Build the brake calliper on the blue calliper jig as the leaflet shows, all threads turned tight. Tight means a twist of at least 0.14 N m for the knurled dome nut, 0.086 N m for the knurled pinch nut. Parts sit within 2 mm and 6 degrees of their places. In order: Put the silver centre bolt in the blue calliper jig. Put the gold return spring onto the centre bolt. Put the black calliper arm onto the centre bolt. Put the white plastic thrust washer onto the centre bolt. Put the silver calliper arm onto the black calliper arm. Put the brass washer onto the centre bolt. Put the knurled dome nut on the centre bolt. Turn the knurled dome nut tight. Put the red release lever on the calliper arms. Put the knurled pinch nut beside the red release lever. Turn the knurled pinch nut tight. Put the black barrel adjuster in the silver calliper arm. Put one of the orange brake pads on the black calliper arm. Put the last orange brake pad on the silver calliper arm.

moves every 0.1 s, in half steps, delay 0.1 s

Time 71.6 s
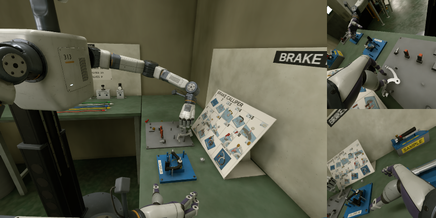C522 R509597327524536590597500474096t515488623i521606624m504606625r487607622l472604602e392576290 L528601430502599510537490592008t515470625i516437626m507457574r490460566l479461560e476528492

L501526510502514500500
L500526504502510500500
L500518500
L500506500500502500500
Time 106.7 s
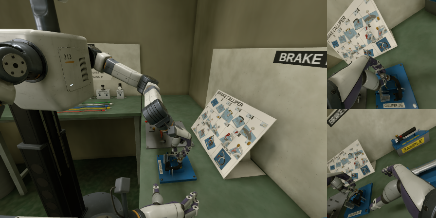C522 R509597327524536590597500474096t515488623i521606624m504606625r487607622l472604602e392576290 L519598372500600500408500462013t515467624i524439625m507438625r490458556l478458551e478545444

L500510500
L500510500t501491498m499507497r499499499
L500512500
L500508500
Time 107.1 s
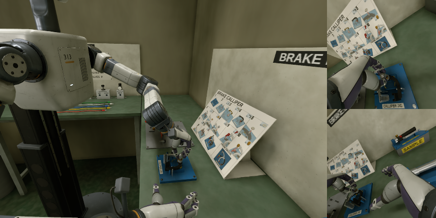C522 R509597327524536590597500474096t515488623i521606624m504606625r487607622l472604602e392576290 L519600372500600500408500462013t515467624i524439625m506438625r490458556l478458551e477546444

hold
hold
L500502500500544500500
L500504500500588500500e517482583
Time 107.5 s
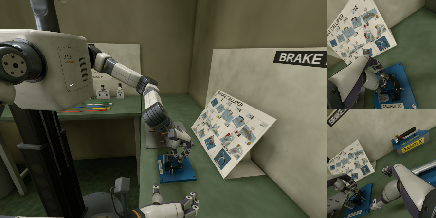C522 R509597327524536590597500474096t515488623i521606624m504606625r487607622l472604602e392576290 L519601372500600500408500462013t515467625i524439625m506439625r490457556l478458551e477546444

L500504504500614500500
L500504504500618502500t500490497i500504499m500504498
L500504502500618502500e509464585
L500504500500616500500e512446565
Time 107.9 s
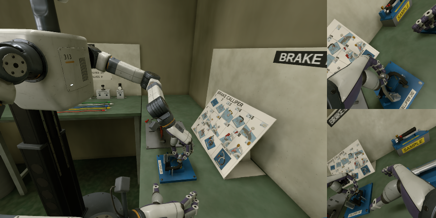C522 R509597327524536590597500474096t515488623i521606624m504606625r487607622l472604602e392576290 L518601372500600500404500527013t516467625i524439625m506439624r490457556l478458551e480542461

L500502502498600500500
L500502502498584500500
L502502500498572502500
L502502500498572502500
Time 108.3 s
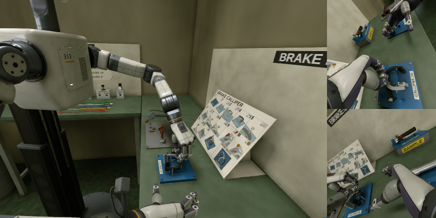C522 R509597327524536590597500474096t515488623i521606624m504606625r487607622l472604602e392576290 L518601372500600501449499586013t516467624i524439625m506439624r490457556l478458551e482533469

L502502500498570500500
L502502500498572500500
L502502500500574500500e498520462
L500502498500582502500
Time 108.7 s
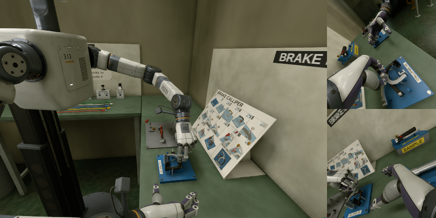C522 R509597327524536590597500474096t515488623i521606624m504606625r487607622l472604602e392576290 L519601373500600500495500600013t516467624i524439625m506439624r490457556l478458551e482534467

L500502498500588500500
L500502498500588502500
L500502498500584500500
L500502498500578500500
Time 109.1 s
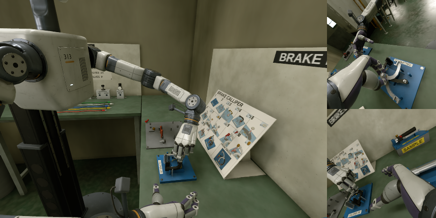C522 R509597327524536590597500474096t515488623i521606624m504606625r487607622l472604602e392576290 L519601372500600500550500586013t516467624i524439625m506439624r490457556l478458551e482537453

L498502498500554500500
hold
hold
L500502502t499490497m500505499
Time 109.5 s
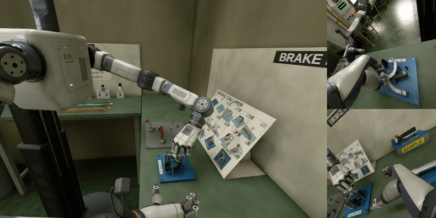C522 R509597327524536590597500474096t515488623i521606624m504606625r487607622l472604602e392576290 L519601372500600499574501567013t516467624i524439625m506439624r490457556l478458551e480535436

hold
Lt499493498m500504499
Lt500498499i500501499m500501499
Lt500501500i500499500m500499499
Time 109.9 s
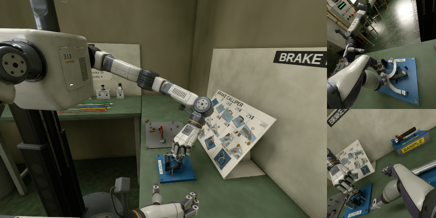C522 R509597327524536590597500474096t515488623i521606624m504606625r487607622l472604602e392576290 L519601372500600499574501567013t515467624i524440625m506439625r490457556l478458551e480535436

Lt500503500i500496500m500496500
hold
hold
L500500500502496500500m500501500
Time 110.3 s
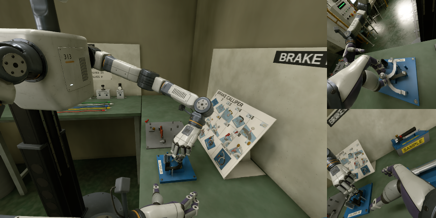C522 R509597327524536590597500474096t515488623i521606624m504606625r487607622l472604602e392576290 L519601372500600499574500567020t515470624i524436625m506435625r490457556l478458551e480535436

L500500500502468500500t500501500i500499500m500501500r500501502l500501501e513500557
L500500502500438500500m501500500
L500498506498420500500t500501500m500499500r501503503l501502503
L500496504498414500500r501503503l501501505
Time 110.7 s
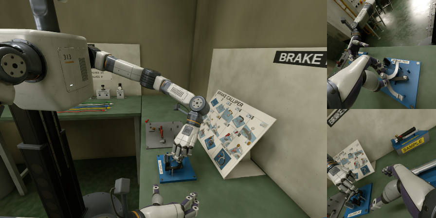C522 R509597327524536590597500474096t515488623i521606624m504606625r487607622l472604602e392576290 L519601372500600501553499585021t515471624i524435625m506436625r490458557l478459552e481536446

L500498502498410500500r500501506e506476595
L498498500498414500500l500500503
L498498500498426500500r500500503l500500502
L498500500498434500500m500499501r500500502l500500502
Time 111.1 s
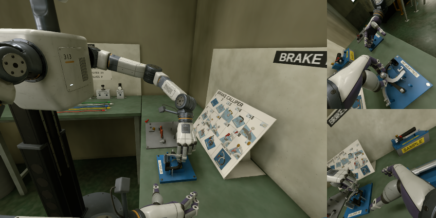C522 R509597327524536590597500474096t515488623i521606624m504606625r487607622l472604602e392576290 L519601373500600500497500600022t515472624i524435625m506435625r490460563l478460557e483532464

L498500500500436500500r500500502
L498500500500434500500l500500502e499492514
L496500498500434500500e491536510
L500500498498432500500r500500501e483564509
